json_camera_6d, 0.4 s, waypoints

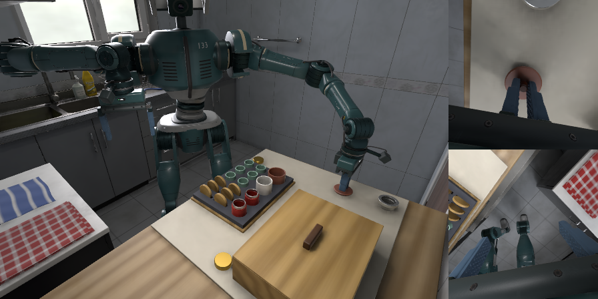R -269 -48 699, 2 88 48, -97 13 -18, 110. L 398 121 804, 3 87 48, -67 38 -64, 13. Base. Camera 534, -3 -88 -48
{"right": {"position": [-0.269, -0.048, 0.699], "rotation": [0.222, 0.464, -0.858, -0.975, 0.126, -0.184], "gripper": 0.110}, "left": {"position": [0.398, 0.121, 0.804], "rotation": [0.742, 0.306, -0.596, -0.670, 0.377, -0.640], "gripper": 0.013}, "base": [0.000, 0.000, 0.000]}

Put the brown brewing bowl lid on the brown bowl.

{"right": {"position": [-0.269, -0.048, 0.699], "rotation": [0.222, 0.464, -0.858, -0.975, 0.126, -0.184], "gripper": 0.110}, "left": {"position": [0.371, 0.091, 0.794], "rotation": [0.672, 0.342, -0.657, -0.740, 0.345, -0.577], "gripper": 0.008}, "base": [0.000, 0.000, 0.000]}
